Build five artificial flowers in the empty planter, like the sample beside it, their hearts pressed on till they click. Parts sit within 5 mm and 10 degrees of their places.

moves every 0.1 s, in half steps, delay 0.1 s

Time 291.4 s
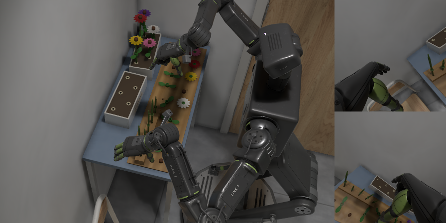C553 R516776508501600500404501527071t515488623i516605624m506543574r490540566l478539560e566740572 L488800425500600500597500474096t515512623i521394624m504394625r487393622l472396602e546787360

Rt500513501i499486501 L516490421
Ri499487500 L518490410
Rt500505498i500487500 L518490410
Rt500509500i500489500 L518488420
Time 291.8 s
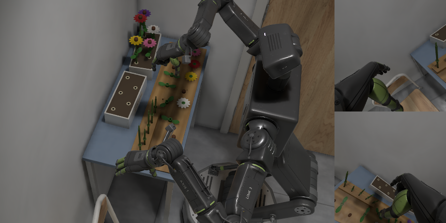C553 R516776507501600500404501527048t515503625i515588626m506543574r490540566l478539560e565740572 L491799409500600500597500474096t515512623i521394624m504394625r487393622l472396602e563778350

Rt500511500i500488500 L514490432
Rt500512500i500488500 L508494450
Rt500510500i500488500 L506496465
Rt500509500i500495500 L506496480
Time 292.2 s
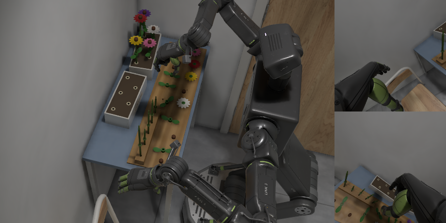C553 R516776507501600500404501527030t515514625i515573626m506543574r490540566l478539560e566740572 L494798393500600500597500474096t515512623i521394624m504394625r487393622l472396602e579765346

Rt500509500i500495500 L505496490
Ri500499500
Rt500508498i501487497m500500499r500501499l501500499
Rt500504500i500498500m500500501l501500500
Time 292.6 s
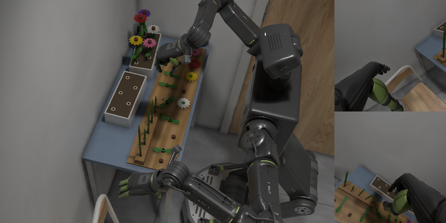C553 R516776507501600500404501527016t515524625i515567626m506543574r490540566l478539560e566740572 L494797390500600500597500474096t515512623i521394624m504394625r487393622l472396602e581764346

Rt500511497i501489497m500500499r500500499l500500499
Rt502522493i503482493m500500497r500500497l500500498
Rt500499501i500504501m500501500r500500501l500500501
R504498502i498511503m500500502r500500501l500500501 L504496502
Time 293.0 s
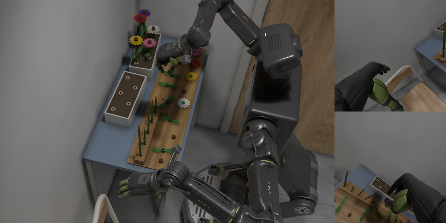C553 R516776507501600500404501527000t516537622i517554622m506543573r490540565l479539559e566740572 L494797390500600500597500474096t515512623i521394624m504394625r487393622l472396602e581764346

R504496502m500500502 L505494504
R504496502m500500501
hold
R504498502
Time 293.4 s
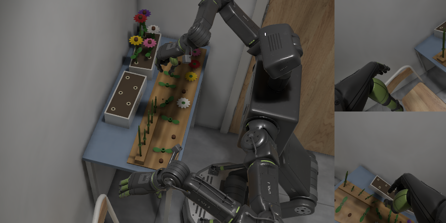C553 R516776507501600500404501527010t515529625i515564625m506544574r490540566l478539560e566740572 L494797391500600500597500474096t515512623i521394624m504394625r487393622l472396602e581764346

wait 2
R503502498497500499500
R505506492493498497500
R506510484490496495500e497504499
R507514477485496491500e497504499
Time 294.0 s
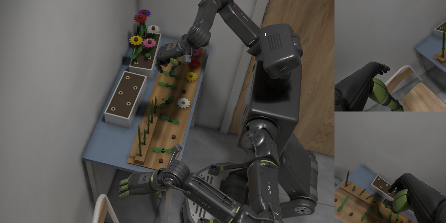C553 R516777506502600498404502527010t515529625i515564625m506544574r490540566l478539560e565741572 L494797391500600500597500474096t515512623i521394624m504394625r487393622l472396602e581764346

R508516471479496490500e496506500
R510520463475494487500e495512503 Le497506499
R513520456470494486500e495514503
R515520450465496482500e493518504
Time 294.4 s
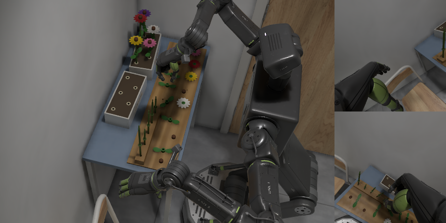C553 R518781499510598484403513522010t515529625i515564625m506544574r490540566l478539560e565742572 L494797391500600500597500474096t515512623i521394624m504394625r487393622l472396602e581764346

R517516444459496481500e493518504
R519512440454498477500e492522505
R519504436451500475500e492522505
R517496434445504473500e493524507
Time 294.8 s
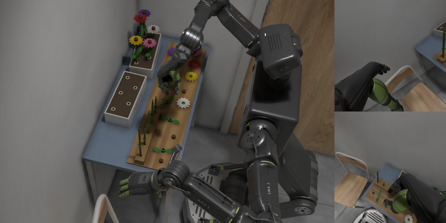C553 R521784486525587458406533513010t515529625i515564625m506544574r490540566l478539560e563746573 L494797391500600500597500474096t515512623i521394624m504394625r487393622l472396602e581765346

R515486434441508471500e493526507
R510474437436510467500e493530507
R500464441432516465500e493532507
R488454451431522463500e494530506
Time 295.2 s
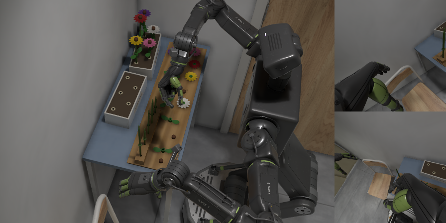C553 R524780470538555425416555498010t515529625i515564625m506544574r490540566l478539560e562751575 L494797391500600500597500474096t515512623i521394624m504394625r487393622l472396602e581764346

R472446463430526461500e494532506
R454444477428532458500e493538507
R437446495429536455500e493540507
R421452514429542452500e494540506
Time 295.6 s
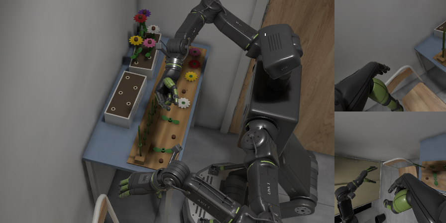C553 R518768460529499404433571480010t515529625i515564625m506544574r490540566l478539560e560759576 L494797391500600500597500474096t515512623i521394624m504394625r487393622l472396602e581764346

R409464532430548450500e497538507
R414470548429548441500e500534507
R439452558423540424500
R465436568413530408500
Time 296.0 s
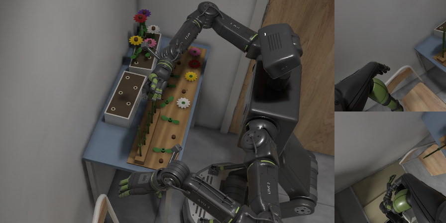C553 R497758466486448416453578459010t515529625i515564625m506544574r490540566l478539560e560767578 L494797391500600500597500474096t515512623i521394624m504394625r487393622l472396602e581764346

R479440571408524404500
R482462576410520403500
R477484579409522406500
R472502582409526409500e511516514
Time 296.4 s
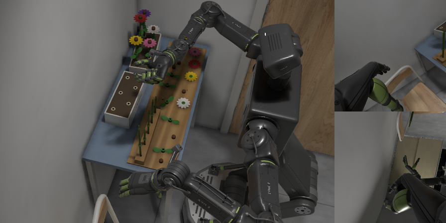C553 R488746483430438465492557418010t515529625i515564625m506544574r490540566l478539560e564768583 L495797391500600500597500474096t515512623i521394624m504394625r487393622l472396602e581764346

R475520580410528410500e509514511
R490532573410528415500e509512511
R504544566413530420500e511512514
R517550560417530422500e512510511 Le500502500
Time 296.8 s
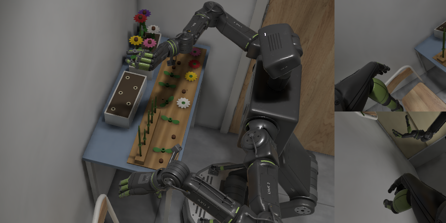C553 R482752501401490508492497400010t515529625i515564625m506544574r490540566l478539560e566771586 L494797391500600500597500474096t515512623i521394624m504394625r487393622l472396602e581764346

R526554552422532426500e511508510
R535554544427534430500e511506510
R543548534432534434500e507508507
R550550530438534440500e510508508
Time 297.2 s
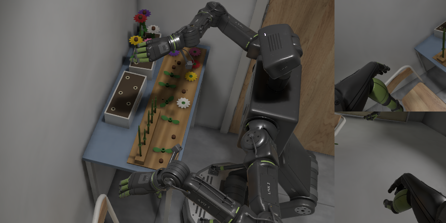C553 R487766512416552518456457421010t515529625i515564625m506544574r490540566l478539560e569773588 L494797391500600500597500474096t515512623i521394624m504394625r487393622l472396602e581765346

R553546528445536443500
R556544524451536446500
R557534518459534450500 L503496501
R557530518465532456500
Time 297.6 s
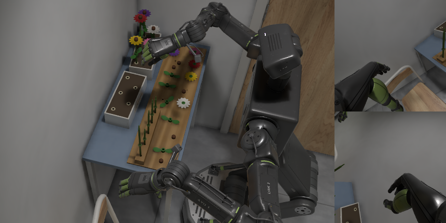C553 R499778517451587505421457456010t515529625i515564625m506544574r490540566l478539560e571775590 L494797391500600500597500474096t515512623i521394624m504394625r487393622l472396602e581765346

R556526517470532460500
R550522515475530464500
R546518513480526468500
R542514514484522472500e502506503
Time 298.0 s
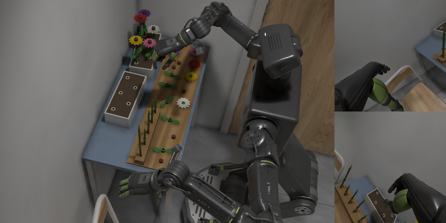C553 R512785520479597491404477485010t515529625i515564625m506544574r490540566l478539560e573776592 L494797391500600500597500474096t515512623i521394624m504394625r487393622l472396602e581764346

R538510511488520477500
R533508510490516480500
R524506508493512485500
R519504507496510490500
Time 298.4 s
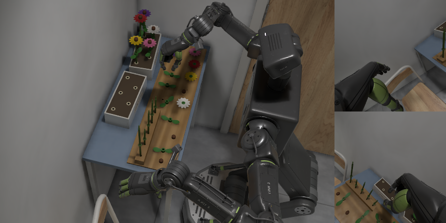C553 R520788522494598483400495501010t515529625i515564625m506544574r490540566l478539560e574777593 L494797391500600500597500474096t515512623i521394624m504394625r487393622l472396602e581764346

R512502504498506494500
hold
R504498502
hold
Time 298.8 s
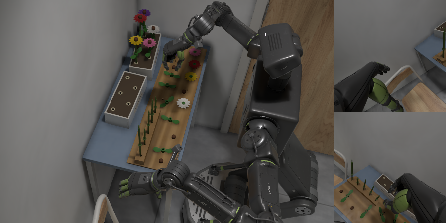C553 R523789523499598481400500506010t515529625i515564625m506544574r490540566l478539560e575776593 L494797390500600500597500474096t515512623i521394624m504394625r487393622l472396602e581764346

hold
R493510497
R482524495497498499500
R474550493493492500500
R469574492487486499500
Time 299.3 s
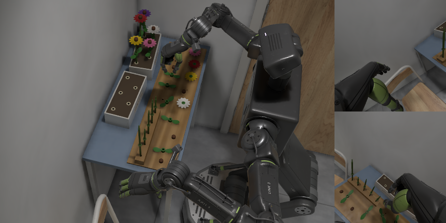C553 R520792521499598480400500504010t515529625i515564625m506544574r490540566l478539560e574778593 L494797390500600500597500474096t515512623i521394624m504394625r487393622l472396602e581764346

R466590491485480498500
R464592492483478499500
R466590491483480499500
R469584492484482501500
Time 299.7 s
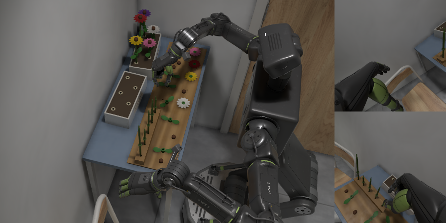C553 R511814519505595468401502488010t515529625i515564625m506544574r490540566l478539560e578795593 L494797391500600500597500474096t515512623i521394624m504394625r487393622l472396602e581764346

R473572491487484501500
R477560493488488500500
R482544495490490499500
R486532497493492500500
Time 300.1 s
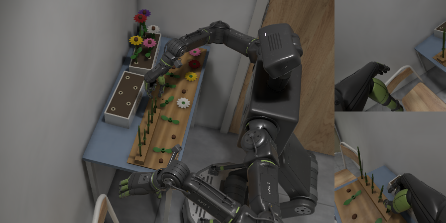C553 R506826517509592461402501479010t515529625i515564625m506544574r490540566l478539560e579802591 L494797390500600500597500474096t515512623i521394624m504394625r487393622l472396602e581764346

R490522499496494500500
R494514499
R497508499498498501500
R500504500
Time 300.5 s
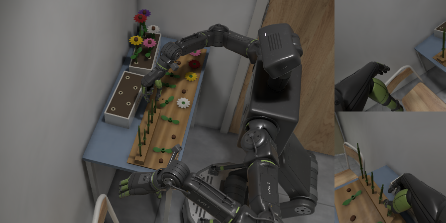C553 R504831516510591459403500476010t515529625i515564625m506544574r490540566l478539560e579805590 L494797391500600500597500474096t515512623i521394624m504394625r487393622l472396602e581764346

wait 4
R501498502
hold
hold
hold
R501508490
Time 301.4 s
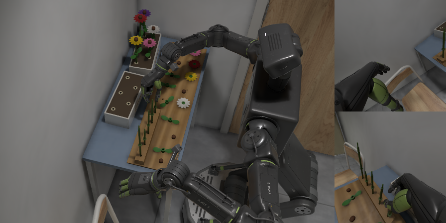C553 R503831516510591459403500475010t515529625i515564625m506544574r490540566l478539560e579805590 L494797391500600500597500474096t515512623i521394624m504394625r487393622l472396602e581764346

R497520481
R498528478
R503530482499500503500
R506530487
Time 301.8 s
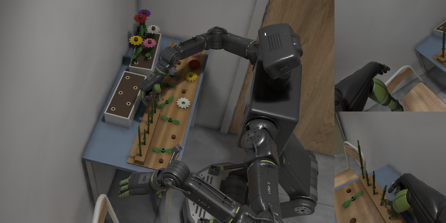C553 R503835513510591459403500475010t515529625i515564625m506544574r490540566l478539560e578808588 L494797390500600500597500474096t515512623i521394624m504394625r487393622l472396602e581764346

R505526490t500507499i501496500
R505516492
R504510495t500506500i501495500
Rt500504500i500495500
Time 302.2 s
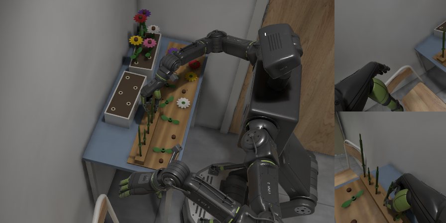C553 R503841510509590459403499475005t515533624i516562625m506544574r490540566l478539560e578811586 L494797391500600500597500474096t515512623i521394624m504394625r487393622l472396602e581764346

Rt500503500i500496500
Rt499504500i500495500
Rt499502500
Rt500503499i500496499m500500499
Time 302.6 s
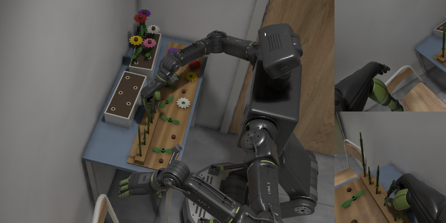C553 R503842509509591459403499475000t515536624i516557626m506544574r490540566l478539560e578811586 L494797391500600500597500474096t515512623i521394624m504394625r487393622l472396602e581764346

Rt501508497i501492497m500500497r500500497l501501498
hold
Rt501510497i501491497m500500497r500500497l501501497
R501494502m500500497r500500497
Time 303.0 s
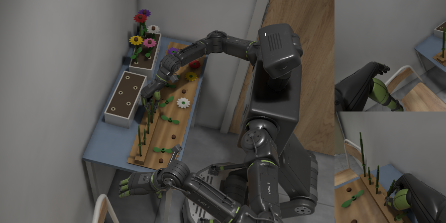C553 R503842509509591459403499475000t515537624i516556625m506544572r490540564l479540558e578811586 L494797391500600500597500474096t515512623i521394624m504394625r487393622l472396602e581764346

R504478502m500500497l501500498
R501460502m500500497r500500497l500500498
R497448502
R487442506m500500497r500501497l500500498
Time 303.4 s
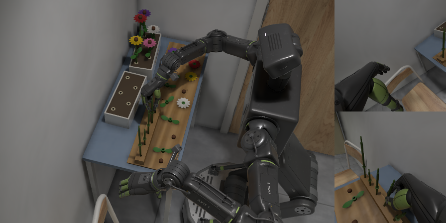C553 R503837510509591459403499475000t515538624i516556626m506544569r490540561l479540555e578810586 L494797391500600500597500474096t515512623i521394624m504394625r487393622l472396602e581764346

R463438512499506498500
R436440519499512498500m500500497r500501497l500501498e459462484
R418446524500516500500
R411454524502516499500m500500497r500501498l500501498
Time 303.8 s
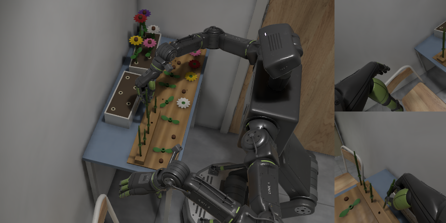C553 R495825512508590458402499479000t515538624i516556626m506544566r490541558l479540553e571803584 L494797391500600500597500474096t515512623i521394624m504394625r487393622l472396602e581764346

R409466525502516499500
R410476526501518502500
R422488523501516502500t502509497m500501499r499502499l500501499
R434498519501512502500
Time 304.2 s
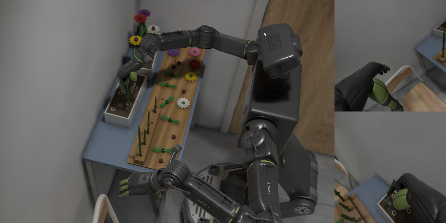C553 R475818517504590458400500491000t515538624i516556626m506544563r490542556l478541551e561797576 L494797390500600500597500474096t515512623i521394624m504394625r487393622l472396602e581764346

R450506515501510502500
R464510511500508500500
R477510508500506500500
R483508506
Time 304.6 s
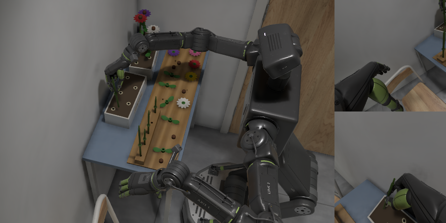C553 R463819520501591458400501498000t516538624i516556626m506545563r490543555l478542551e555794569 L494797391500600500597500474096t515512623i521394624m504394625r487393622l472396602e581764346

R492504505501502502500
R498500504501502502500
hold
hold
